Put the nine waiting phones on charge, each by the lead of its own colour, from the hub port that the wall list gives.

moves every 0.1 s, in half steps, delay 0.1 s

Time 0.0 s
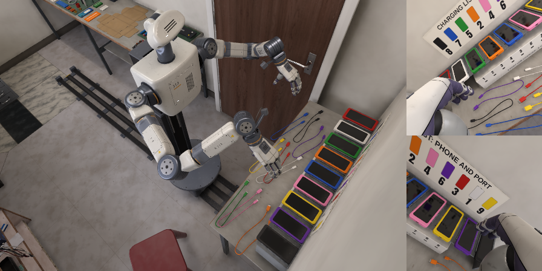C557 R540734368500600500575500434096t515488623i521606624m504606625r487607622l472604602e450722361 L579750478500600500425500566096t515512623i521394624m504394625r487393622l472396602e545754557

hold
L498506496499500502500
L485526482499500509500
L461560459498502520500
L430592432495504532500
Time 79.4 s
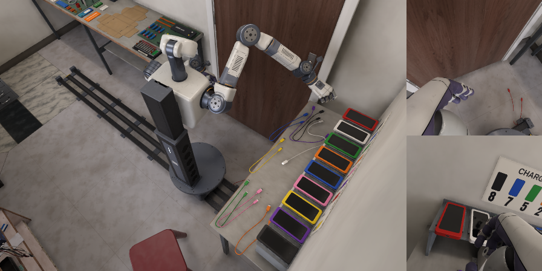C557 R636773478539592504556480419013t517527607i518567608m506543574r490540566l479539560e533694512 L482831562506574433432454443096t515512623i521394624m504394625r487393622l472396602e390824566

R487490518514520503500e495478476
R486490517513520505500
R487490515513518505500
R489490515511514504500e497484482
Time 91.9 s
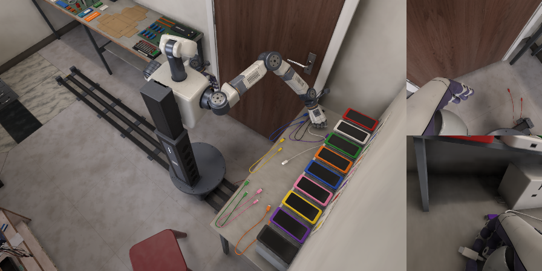C557 R647833479537593510523501403006t518530607i519558608m507544574r490540566l478539560e563734512 L481831562506574433432454443096t515512623i521394624m504394625r487393622l472396602e390824566

Ri500495500
Rt499499500i501495500
Rt499504499i500498498
Rt500506498i501498497m500500498r500500498l501501498
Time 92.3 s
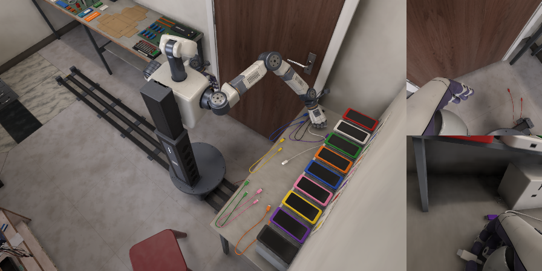C557 R647833478537593510523501403005t518529606i519553609m507544574r490540566l478539560e563734512 L481831562506574433432454443096t515512623i521394624m504394625r487393622l472396602e390824566

Rm500500497r500500497l501500497
R501506498t499504499i501496498
R502502497i501494498m500500497r500500497l500500498
R502494497m500500497r500501498
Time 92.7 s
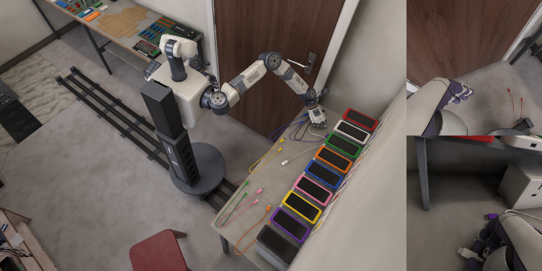C557 R647833479537593509523501403002t519533606i519556608m507544571r490540563l479539557e563734512 L481831562506574433432454443096t515512623i521394624m504394625r487393622l472396602e390824566

R500484496
R501472498r500501499l500501499
R500460500m500500498r500501498l500501498
R500466500i500496498m500500497
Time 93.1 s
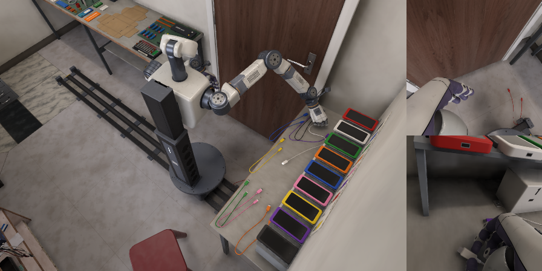C557 R647829478536593509523500403001t518533607i519554608m507544568r490541561l478540556e562732512 L482831562506574433432454443096t515512623i521394624m504394625r487393622l472396602e390824566

R500482500r500501498l500501498
hold
hold
hold
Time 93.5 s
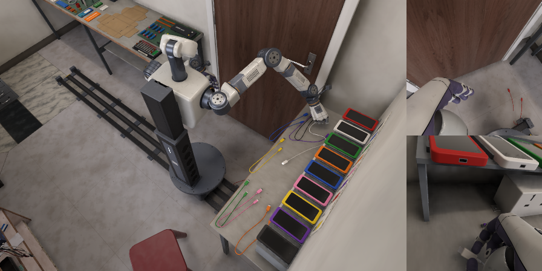C557 R647825478536593508523500403001t518533608i519554608m507544566r490542559l478541553e561728511 L482831562506574433432454443096t515512623i521394624m504394625r487393622l472396602e390824566

R493458496500502500500e493458489
R487418490502506501500e482424483
R483392486503506499500t501503497m500501500r500500499e473408480
R479390484503508499500e466412478
